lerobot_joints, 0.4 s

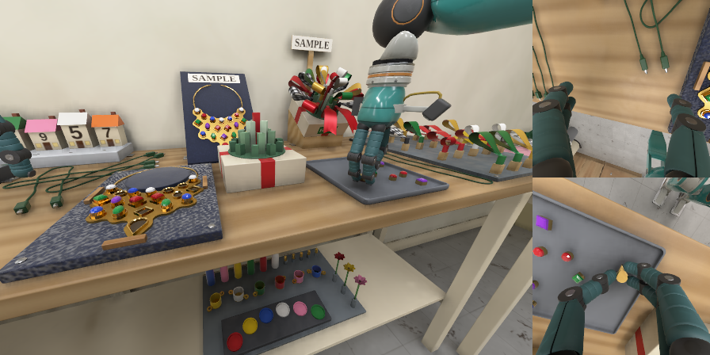R joints 79 80 -61 111 90 -84 -66, 458 -299 881, 1 0 -100, -44 90 0, 10, tips 0 -15 145, 12 11 146, -12 14 147. L joints 115 71 -95 102 -85 89 -35, 501 286 949, 0 26 -97, 2 -97 -26, 126, tips 0 75 145, 12 -74 147, -12 -74 147. Torso joints 437. Base. Head -16 23. Camera 193 -26 1010, 89 -26 -38, -28 -96 0
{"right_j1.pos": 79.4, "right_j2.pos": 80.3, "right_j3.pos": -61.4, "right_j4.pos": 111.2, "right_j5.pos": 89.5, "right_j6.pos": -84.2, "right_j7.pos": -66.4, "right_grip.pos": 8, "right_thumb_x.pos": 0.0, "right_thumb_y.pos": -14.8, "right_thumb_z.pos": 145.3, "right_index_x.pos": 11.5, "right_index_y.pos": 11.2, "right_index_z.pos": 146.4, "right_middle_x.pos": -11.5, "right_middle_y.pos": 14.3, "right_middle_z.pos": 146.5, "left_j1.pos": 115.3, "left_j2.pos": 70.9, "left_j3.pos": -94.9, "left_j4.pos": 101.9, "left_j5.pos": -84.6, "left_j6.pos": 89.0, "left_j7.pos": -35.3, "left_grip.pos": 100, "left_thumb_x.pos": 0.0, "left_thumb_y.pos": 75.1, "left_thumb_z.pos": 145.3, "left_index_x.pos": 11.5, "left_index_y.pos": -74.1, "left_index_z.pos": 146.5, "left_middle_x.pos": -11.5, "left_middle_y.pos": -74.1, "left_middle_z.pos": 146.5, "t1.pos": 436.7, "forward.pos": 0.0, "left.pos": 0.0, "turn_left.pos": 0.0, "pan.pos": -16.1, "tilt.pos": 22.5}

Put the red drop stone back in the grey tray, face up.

{"right_j1.pos": 78.5, "right_j2.pos": 79.4, "right_j3.pos": -62.0, "right_j4.pos": 110.6, "right_j5.pos": 88.3, "right_j6.pos": -83.6, "right_j7.pos": -67.0, "right_grip.pos": 0, "right_thumb_x.pos": 0.0, "right_thumb_y.pos": -12.3, "right_thumb_z.pos": 144.5, "right_index_x.pos": 11.5, "right_index_y.pos": 9.6, "right_index_z.pos": 146.0, "right_middle_x.pos": -11.5, "right_middle_y.pos": 11.8, "right_middle_z.pos": 145.7, "left_j1.pos": 115.3, "left_j2.pos": 70.9, "left_j3.pos": -94.8, "left_j4.pos": 101.8, "left_j5.pos": -84.6, "left_j6.pos": 89.0, "left_j7.pos": -35.3, "left_grip.pos": 100, "left_thumb_x.pos": 0.0, "left_thumb_y.pos": 74.6, "left_thumb_z.pos": 145.1, "left_index_x.pos": 11.5, "left_index_y.pos": -74.1, "left_index_z.pos": 146.5, "left_middle_x.pos": -11.5, "left_middle_y.pos": -74.1, "left_middle_z.pos": 146.5, "t1.pos": 436.7, "forward.pos": 0.1, "left.pos": -0.1, "turn_left.pos": 0.0, "pan.pos": -16.1, "tilt.pos": 22.5}
